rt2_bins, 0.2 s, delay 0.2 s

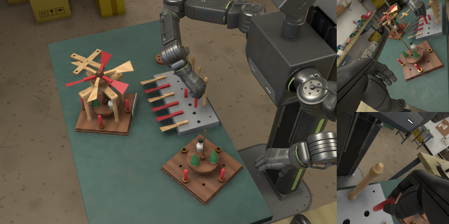R 336 -81 132, 0 -1 -100, -60 80 -1, 2, tips 12 29 105, 13 49 106, 5 37 54, -8 34 49, -18 34 44. L 295 371 264, 0 0 -100, -71 70 0, 36, tips 12 -15 104, 18 -63 105, 3 -64 105, -10 -64 102, -23 -66 92. Base. Camera 764 866 1233, -21 -62 -75, -94 33 -1

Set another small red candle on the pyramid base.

0 126 163 127 128 128 128 255 128 128 128 128 128 128 128 129 127 128 128 128 128 129 128 128 128 128 128 128 128 141 128 128 128 128 128 128 128 128 128 128 128 128 128 128 128 128 128 128
